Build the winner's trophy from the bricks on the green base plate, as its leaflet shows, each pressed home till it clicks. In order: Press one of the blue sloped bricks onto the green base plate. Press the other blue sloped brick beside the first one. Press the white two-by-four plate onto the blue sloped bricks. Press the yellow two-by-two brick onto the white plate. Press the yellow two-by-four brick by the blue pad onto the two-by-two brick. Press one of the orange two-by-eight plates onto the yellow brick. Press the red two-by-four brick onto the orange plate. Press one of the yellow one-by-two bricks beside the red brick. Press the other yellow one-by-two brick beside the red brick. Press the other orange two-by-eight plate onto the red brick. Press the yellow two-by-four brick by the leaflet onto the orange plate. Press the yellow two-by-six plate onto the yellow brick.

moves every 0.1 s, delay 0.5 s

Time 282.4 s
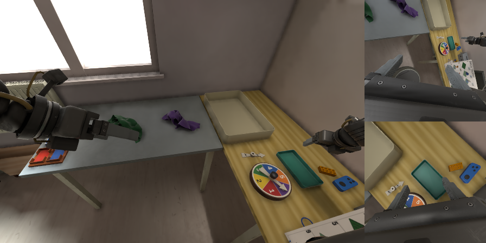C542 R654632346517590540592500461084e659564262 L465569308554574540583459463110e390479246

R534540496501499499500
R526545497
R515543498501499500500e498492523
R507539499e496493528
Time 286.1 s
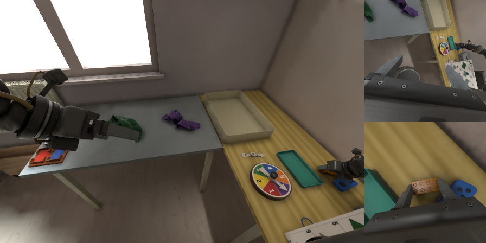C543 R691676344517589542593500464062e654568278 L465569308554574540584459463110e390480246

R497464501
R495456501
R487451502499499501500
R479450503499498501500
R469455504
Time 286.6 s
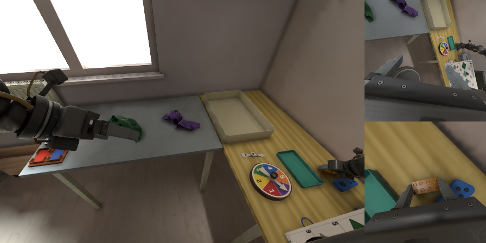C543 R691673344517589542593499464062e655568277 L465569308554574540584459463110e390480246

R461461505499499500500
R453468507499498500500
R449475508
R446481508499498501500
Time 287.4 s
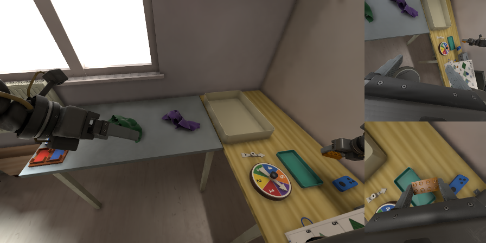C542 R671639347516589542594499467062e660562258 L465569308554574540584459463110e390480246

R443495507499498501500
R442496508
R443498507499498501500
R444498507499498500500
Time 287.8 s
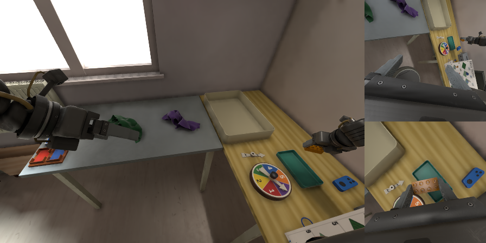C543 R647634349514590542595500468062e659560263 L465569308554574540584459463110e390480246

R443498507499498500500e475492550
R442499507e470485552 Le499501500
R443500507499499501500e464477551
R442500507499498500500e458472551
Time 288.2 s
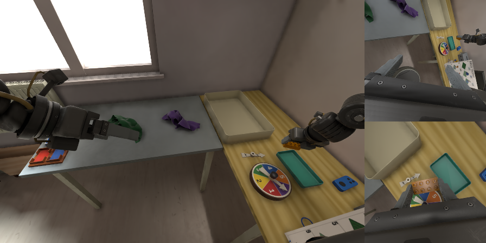C543 R624631353513590542596500470062e655559277 L465569308554574540584459463110e390480246

R444498507499498500500e452468548
R449499506e453473541
R458500505500499501500e460484530
R469500503
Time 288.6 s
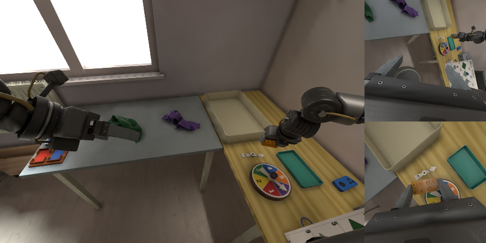C543 R600631355512590541596500473062e645555297 L465569308554574540584459463110e390479246

R481500502
R491500501
R497500500
hold
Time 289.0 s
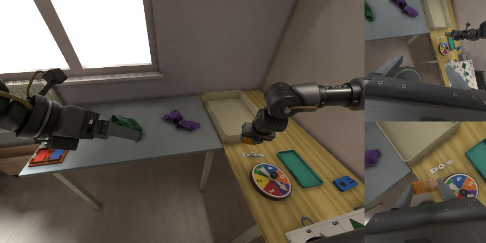C543 R578631358511591541597500475062e626543318 L465569308554574540584459463110e390480246

hold
B499500500
B496500499
B491500498
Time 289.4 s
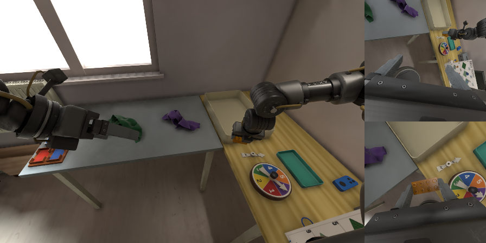C543 R570631359510591541597500476062e617541324 L465569308554574540584459463110e390480246

B485500496
B480500495
B475500494
B470500493
B465500492
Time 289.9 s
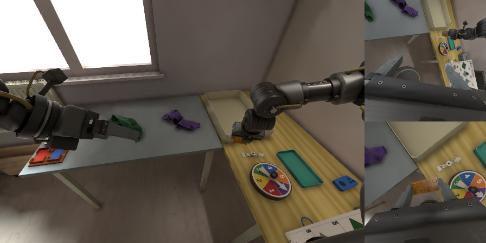C543 R570631359510591541597500476062e617541323 L465569308554574540583459463110e390480245

B462500491
B458500490
B453501488
B449501488
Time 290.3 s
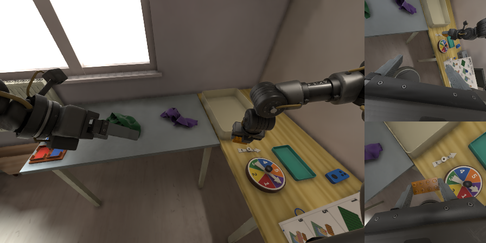C543 R570631359510591541597500476062e617541324 L465569308554574540583459463110e390480246

B445501488
B443501489
B438501486
B437501486
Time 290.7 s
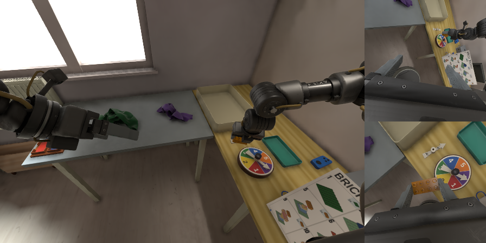C543 R570631359510591541597500476062e617541324 L465569308554574540583459463110e390480245

B433501485
B432501485
B429501485
B428501484
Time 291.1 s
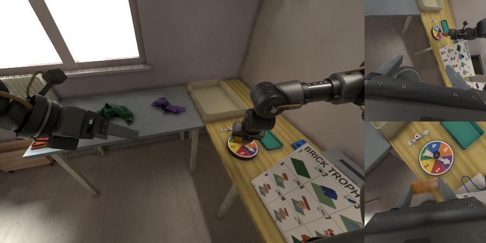C543 R570631359510591541597500476062e617541323 L465569308554574540584459463110e390480245

B426501483
B427501483
B426501483
B424501483
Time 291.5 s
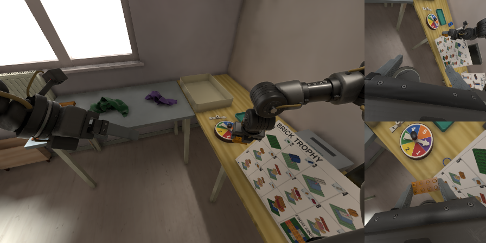C543 R570631359510591541597501476062e617541324 L465569308554574540584459463110e390480245

B425501483
B425501483
B426501483
B427501483
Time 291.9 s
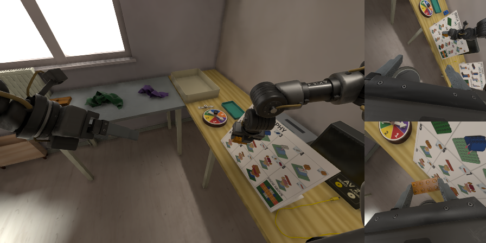C542 R570631359510591541597501476062e617541324 L465569308554574540584459463110e390480246

B429501484
B430501484
B433501485
B434501485
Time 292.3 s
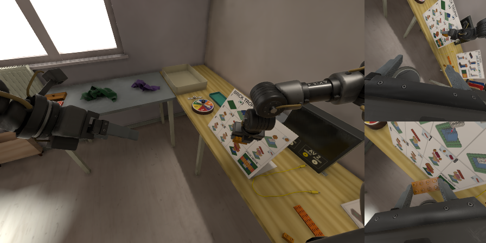C542 R570631359510591541597501476062e617541324 L465569308554574540584459463110e390480246

B439501486
B441501487
B444501488
B447501489
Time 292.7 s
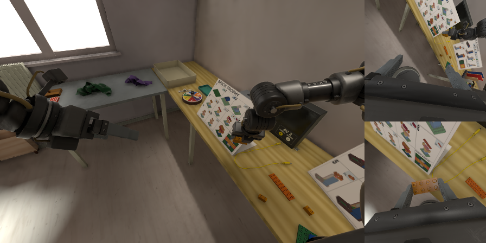C542 R570631359510591541597501476062e617541324 L465569308554574540584459463110e390480246

B452501489
B457501491
B460501492
B464501493
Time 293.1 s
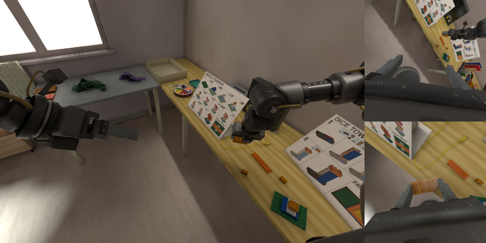C542 R570631359510591541597501476062e617541324 L465569308554574540584459463110e390480246

B470500494
B474500496
B479500496
B483500495
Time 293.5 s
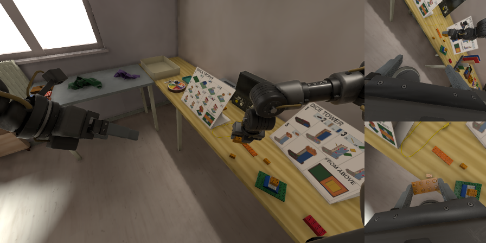C542 R570630359510591541597501476062e617541325 L465569308554574540584460463110e390480246

B489500496
B494500497
hold
hold
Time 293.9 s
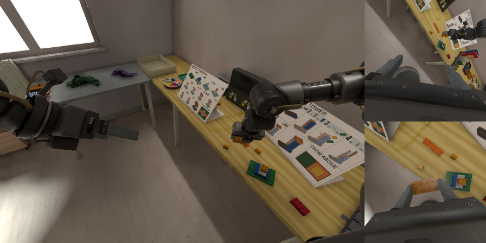C542 R570630359510591541597501476062e617541325 L465569308554574540584460463110e390480246

R508500498502502499500 B500500500
R518499494504504499500
R528499491506507498500e511494491
R535500489508510497500e509492492
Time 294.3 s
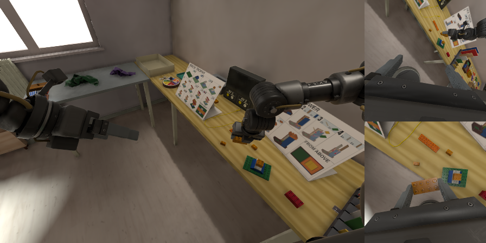C542 R570631359510591541597501476062e617541324 L465569308554574540584459463110e390480246

R540502488509512496500e509498493
R543507487510512495500e511507494
R542516487509511495500e508517497
R538525488508510495500e505526501
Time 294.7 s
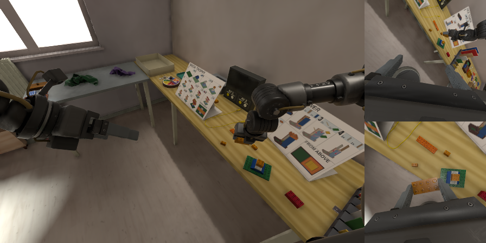C543 R574631358512589543596500473062e619542322 L465569308554574540583459463110e390480245

R528535491506508496500
R518541494504506498500
R510541497502503499500
R504535499502502499500
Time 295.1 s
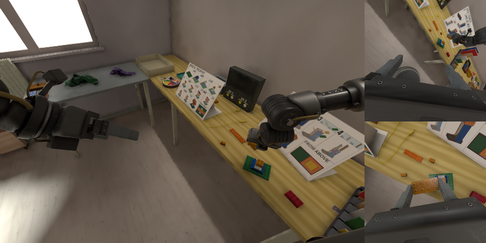C543 R589632353523583551591500458062e624541319 L465569308554574540583459463110e390480246

R501526499
R500518499
R499508500
hold
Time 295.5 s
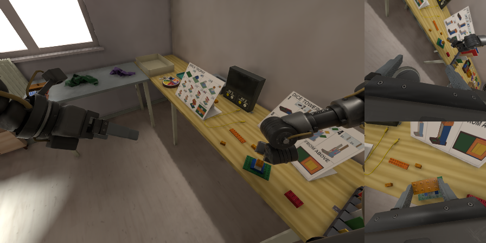C542 R602645349534576555585500448062e624554321 L465569308554574540584459463110e390480246

hold
hold
hold
hold
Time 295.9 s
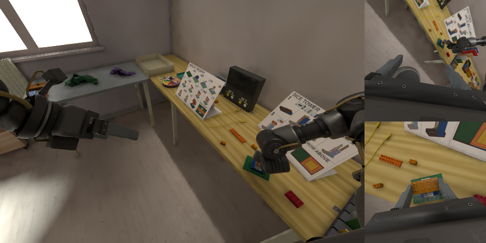C543 R603657349536575556584500446062e623563321 L465569308554574540584459463110e390480246

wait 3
R501503500
R501506501499499500500
R501507501
R500506500
R500506501e506508495
R500505503e508509493
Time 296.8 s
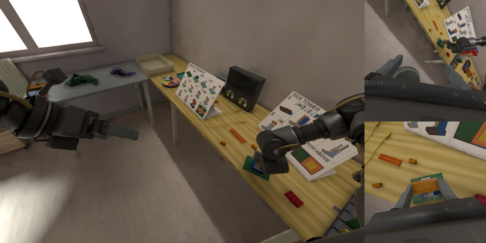C543 R603658349535575556584500446062e623564321 L465569308554574540584459463110e390480246

R500503502
R499501501
R501501499
R503501499e508505492
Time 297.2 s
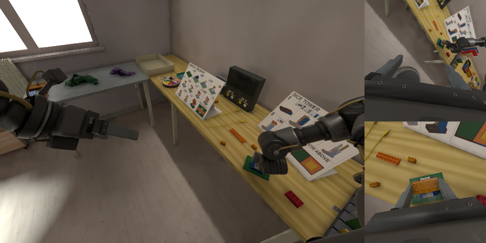C543 R603661349535576555585499447062e624565320 L465569308554574540584459463110e390480246

R502501500e508506493
R500501502e504505497
R500502502496500503500
R501503501492500505500
